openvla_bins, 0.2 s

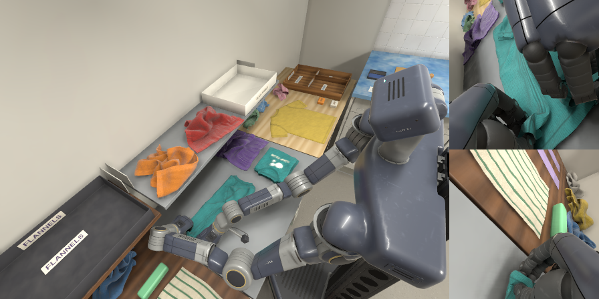R -77 418 950, -21 52 83, -65 56 -52, 0, tips 15 42 123, 20 58 125, 4 57 125, -13 53 122, -28 55 110. L -175 376 1001, -9 60 79, -57 62 -54, 0, tips 16 -43 122, 20 -58 125, 4 -57 125, -12 -54 122, -27 -56 109. Base. Camera 978, -8 -70 -71

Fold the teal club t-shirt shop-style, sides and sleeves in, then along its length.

128 127 128 128 127 129 0 128 129 127 128 128 128 128 128 128 128 128 128 128 128 128 128 127 128 129 128 128 1 128 128 128 128 128 128 128 128 128 128 128 128 128 128 128 128 128 128
